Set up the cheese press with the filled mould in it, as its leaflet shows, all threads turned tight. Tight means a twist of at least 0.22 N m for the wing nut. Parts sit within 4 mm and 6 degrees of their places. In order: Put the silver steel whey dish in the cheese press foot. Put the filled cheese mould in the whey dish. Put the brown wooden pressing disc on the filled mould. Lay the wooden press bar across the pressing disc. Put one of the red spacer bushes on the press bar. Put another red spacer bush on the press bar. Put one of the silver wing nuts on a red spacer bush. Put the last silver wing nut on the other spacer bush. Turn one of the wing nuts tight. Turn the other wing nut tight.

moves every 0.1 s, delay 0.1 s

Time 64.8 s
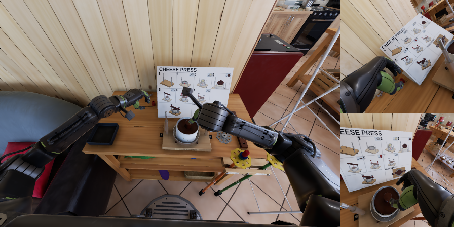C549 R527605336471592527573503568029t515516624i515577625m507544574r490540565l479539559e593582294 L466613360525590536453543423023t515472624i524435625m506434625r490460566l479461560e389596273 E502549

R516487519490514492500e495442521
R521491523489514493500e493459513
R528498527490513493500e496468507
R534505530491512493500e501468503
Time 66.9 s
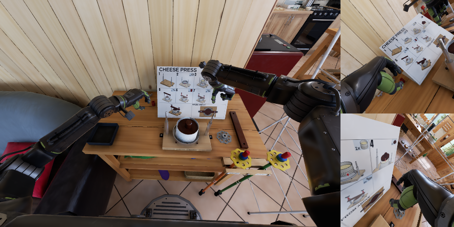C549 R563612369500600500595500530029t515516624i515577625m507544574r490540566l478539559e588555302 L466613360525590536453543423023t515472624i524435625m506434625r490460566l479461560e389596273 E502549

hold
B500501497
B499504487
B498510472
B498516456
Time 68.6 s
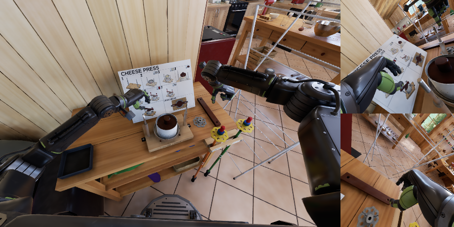C549 R563612369500600500595500530029t515516624i515577625m507544574r490540566l478539559e588555302 L466613360525590536453543423023t515472624i524435625m506434625r490460566l479461560e388596273 E502549

hold
Ri500501500
Rt500496501i501505501m499500506
Rt500487502i503515502m498506526
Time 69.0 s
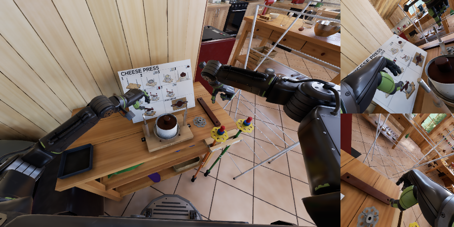C549 R563612369500600500595500530031t515515625i515578625m506544575r490540566l478539559e588555302 L466613360525590536453543423023t515472624i524435625m506434625r490460566l479461560e389596273 E502549

Rt500478500i505522500m498525543
Rt500477498i506520499m497557543
Rt500484497i506514497m499551525
Rm503538507
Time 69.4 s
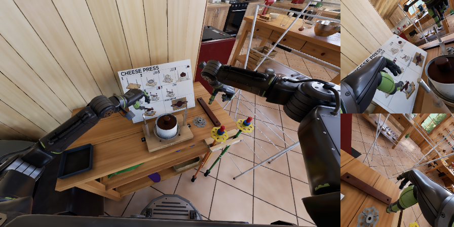C549 R563612369500600500595500530091t515490624i522602625m503591626r490540566l478539559e588555302 L466613360525590536453543423023t515472624i524435625m506434625r490460566l479461560e389596273 E502549

Rm503516500
hold
Li500499500
Lt500505502i500493502m500505497
Lt499517503i497479503m499517484
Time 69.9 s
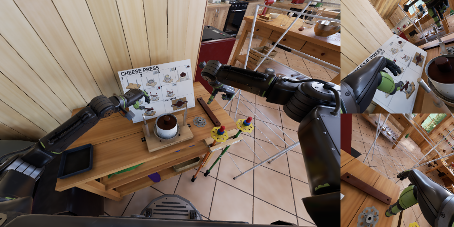C549 R563612369500600500595500530096t515488623i524606624m506606626r490540566l478539559e588555302 L466613360525590536453543423023t515472624i524435625m506434625r490460566l479461560e389596273 E502549

Lt500530501i495468500m499522466
Lt500533497i492468496m500515461
Lt501524496m501504470
Lm501501485
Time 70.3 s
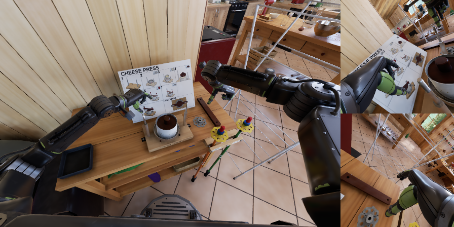C549 R563612369500600500595500530096t515488623i524606624m506606626r490540566l478539559e588555302 L466613360525590536453543423061t515504625i518400625m505457587r490460566l479461560e389596273 E502549

Lm500502493
Lt500502500m500501495
hold
hold
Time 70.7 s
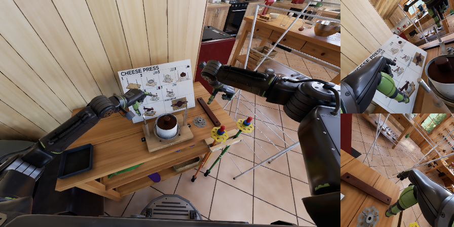C549 R563612369500600500595500530096t515488623i524606624m506606626r490540566l478539559e588555302 L466613360525590536453543423071t515512623i516395624m506457575r490460566l479461560e389596273 E502549

hold
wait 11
R499508504t500504501i500494501m500495499 L488501497498498497500t500492502i499507502
R498518510t500511501i500483501m500488499 L474503494495495494500t500484502i499517502
R495527515t500515501m500488500 L464505492493493491500t500485501
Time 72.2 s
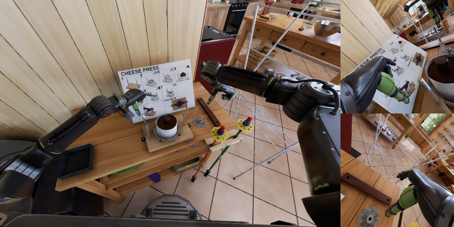C549 R563615370500600500595500530096t515490624i524602625m506604625r490540566l478539559e585557303 L462614359526590534456543421066t515509624i515398625m506457574r490460566l479461560e385594269 E502549

R494532518t500513500i500487500m500487500 L459505490491492489500t500489500i500511500
R494535519t500512500i500487500m500487500 L460504489490491488500t500491499i501509499
R495534519t500513500i500493500m500488500 L464502489490491488500t500489500i500510500
R497527516t500507500i500494500m500489500 L469502492490491488500t500488500i500511500
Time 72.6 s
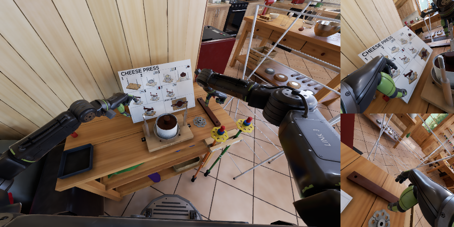C549 R561630378500600499595500530062t515507624i524582625m506586625r490540566l478539559e574566307 L446616355538589526473537411041t515492624i515416625m506457574r490460566l479461560e376587258 E502549

R498519511t500505500i500496500m500495500 L472503495490491488500t500490500i500505500
R500509505t500503500m500496500 L474505500490490488500t500498500i500505500
R501502500t500499500i500500501m501500500 L474507505490490488500t500498500
R501499499t500505500i500498500m500497500 L475511512490491488500t500502500i500501500
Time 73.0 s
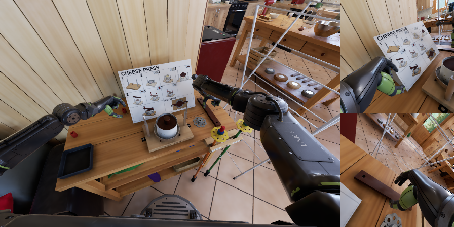C549 R560637383500600499595500530049t515514624i524577625m506579625r490540566l478539559e568569307 L434618354550584519493526404027t515483625i515424626m506457574r490460566l479461560e373582253 E502549

Rt500502500i500499500m500499500 L474515519490491488500t501487498i502514498m500500499r500500499l500500499
Rt501506499i500496499m500497499 L474519527490491489500t500497500i500501500m500499500r499500500l501500500
Rt501500500i500501500m500500501 L474521533491492490500t501487498i501512498m500500499r500500499l500499499
Rt500499500i500501500 L476523535493493492500t500504501i499494501m500500501r500500501l500500501
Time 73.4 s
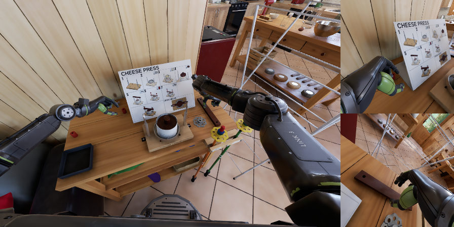C549 R560637383500600500595500530043t515518624i524576625m506576625r490540566l478539559e568569307 L423626363562577514509511401018t516477624i516431625m506457574r490460566l479461559e378589260 E502549

L478523535494494493500t499504500
L483519529495495495500
Rm500500499 L489513520497496497500
L494506509499497499500t500501500r500500499
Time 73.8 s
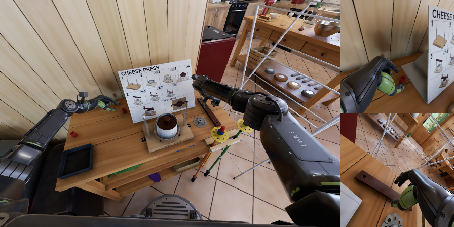C549 R560637382500600500595500530046t515516624i524577625m506577626r490540566l478539559e568569307 L414635377569571513517501402023t515480624i515427626m506457574r490460567l478461560e388595272 E502549

hold
L500498499500500500500
hold
hold
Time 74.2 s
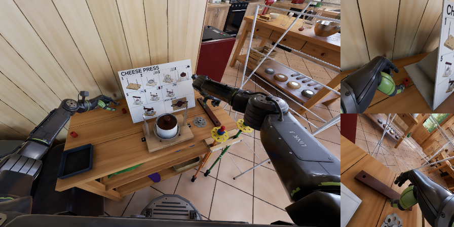C549 R560637383500600500596500530046t515516624i524577625m506577625r490540566l478539559e568569307 L413636379570570513519500402024t515480624i515427626m506457574r490460566l478461560e388595273 E502549

hold
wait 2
R502499498
hold
hold
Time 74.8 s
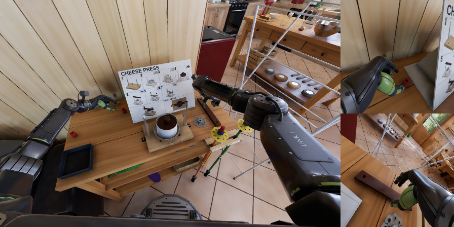C549 R560637382500600500596500530046t515516624i524577625m506577625r490540566l478539559e568569307 L413636379570570513519500402024t515480624i515427626m506457574r490460566l478461560e388595273 E502549

hold
R501507500
R502516501
R503521500500501500500
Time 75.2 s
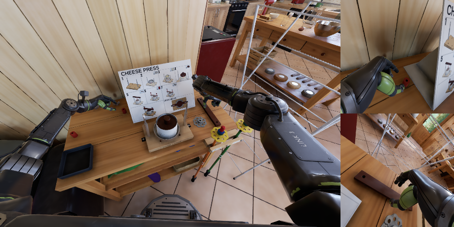C549 R560640383500600500595500530046t515516624i524577625m506577625r490540566l478539559e566571307 L413636379570570513519500402024t515480624i515427626m506457574r490460566l478461560e388595273 E502549

R502521500
R502516500
R501510499
R501504498
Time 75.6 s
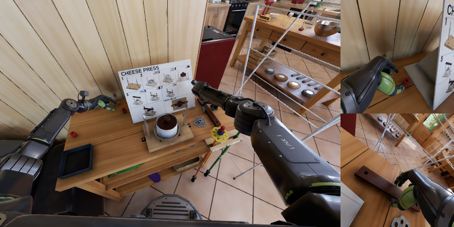C549 R561648383500600499596500529046t515516624i524577625m506577625r490540566l478539559e561576306 L413636379570570513519500402024t515480624i515427626m506457574r490460566l478461560e388595273 E502549

hold
hold
hold
hold
R501499499t500505500i500495500m500496500
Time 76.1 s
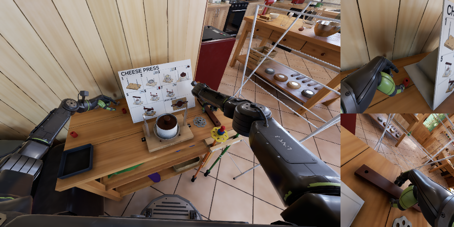C549 R561649383500600500596500529046t515516624i524577625m506577625r490540566l478539559e561576306 L413636379570570513519500402024t515480624i515427626m506457574r490460566l478461560e388595273 E502549

hold
R500500498i500495500m500496500
R501500498t500504500i500495500m500496500
R501501498t500504500i500495500m500496500
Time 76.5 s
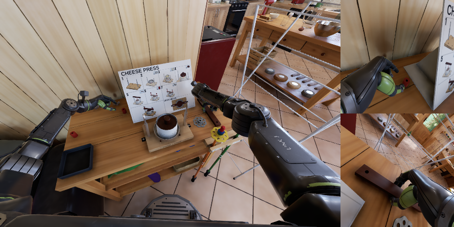C549 R561649384500600500596500529036t515521624i524571625m506572625r490540566l478539559e561576306 L413636379570570513519500402024t515480624i515427626m506457574r490460566l478461560e388595273 E502549

Ri500495500m500496500
R502502498t500504500i500501500m500496500
Rt500500499i500501500m500496500
Rt500501500i500499500m500501500
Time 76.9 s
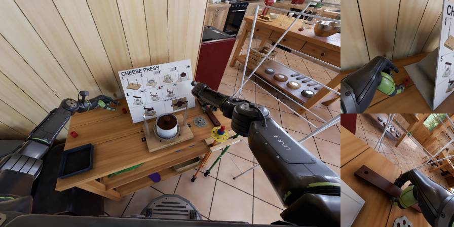C549 R561649384500600500596500529033t515521624i524570625m506568625r490540566l478539559e560576307 L413636379570570513519500402024t515480624i515427626m506457574r490460566l478461560e389595273 E502549

Rt501517496i499491498m500494498r500500499l501500499
R501498498t503532490i498483495m500487495r500500497l501500497
R502493497t505542483i497479493m499481492
R502485496r500500497e511489502
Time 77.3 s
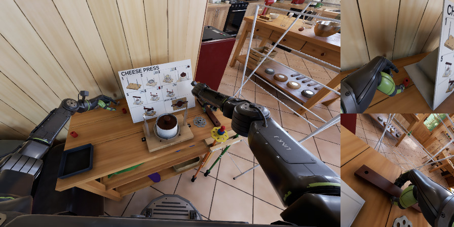C549 R561648383500600499596500529028t515524624i523567625m506568625r490540563l479540557e562576306 L413636379570570513519500402024t515480624i515427626m506457574r490460566l478461560e389595273 E502549

R500478494501498500500i498478492m499480491r500500497l500500498e519484502
R499468488500495500500l500500498e531479499
R499460481500492500500r500500497l500501498e539476497
R498456477500490500500e540474493
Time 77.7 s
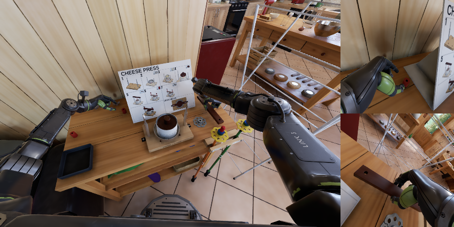C549 R560636379500600500594500535028t515524624i525567625m507567625r490540560l479540555e575567306 L413636378570570513519500402024t515480624i515427626m506457574r490460566l478461560e388595273 E502549

R497454477500489500500t505540483i496479493m498481492r500500497l500501498e534473492
R493453477499488500500e529474490
R490453476499486501500e523475492
R486455476499485501500r499501498l500501498e519476491 Le502501502
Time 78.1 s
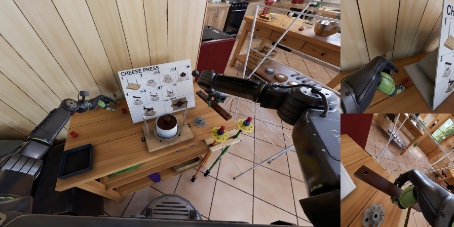C549 R557616369500600501585499552028t515524624i524567625m506567625r491540558l479541553e589556302 L413636379570570513519500402024t515480624i515427626m506457574r490460566l478461560e388595273 E502549

R482457476499484500500e513478493
R477460478499482500500e509480494
R474464479499481500500r500502499
R471471481499482500500
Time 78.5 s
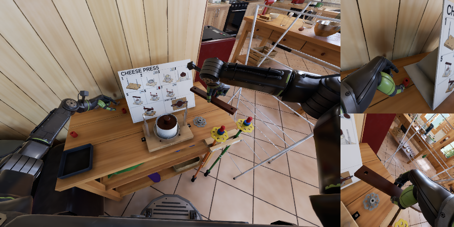C549 R547599360500600501569499573028t515524624i524567625m506567625r490541556l478542551e594546299 L413636379570570513519500402024t515480624i515427626m506457574r490460566l478461560e388595273 E502549

R468477483499482500500
R466482485499481500500
R466486486500481501500
R465491487500481501500e488492505
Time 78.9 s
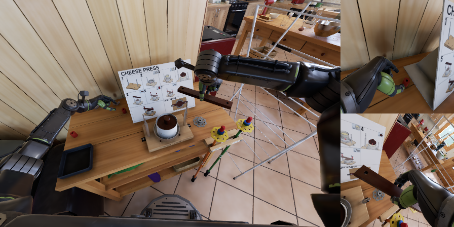C549 R532591354500600500546500589028t515524624i524567625m506567625r490543556l478542551e592543300 L413636379570570513519500402024t515480624i515427626m506457574r490460566l478461560e389595273 E502549

R464494489500481500500
R464498490500481500500
R465501491499482501500
R466503492499481501500
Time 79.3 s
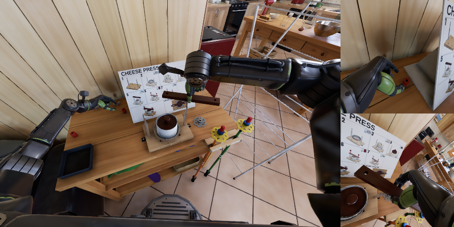C549 R517590350500600500519500598028t515524624i524567625m506567625r490543556l478542551e586542303 L413636379570570513519500402024t515480624i515427626m506457574r490460566l478461560e389595273 E502549

R468504492500481500500
R471504492500482500500
R472504491500481501500e490503504
R476504491500481501500e492503503
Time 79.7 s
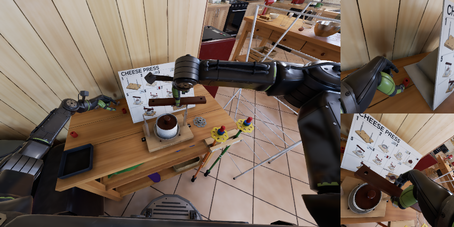C549 R503593347500600500491500600028t515524624i524567625m506567625r490543556l478542551e581544305 L413636379570570513519500402024t515480624i515427626m506457574r490460566l478461560e389595273 E502549

R479504491500482500500e493504503
R485503492500485500500e496505502
R490501494500488500500e498504501
R495500496500493501500e500501500
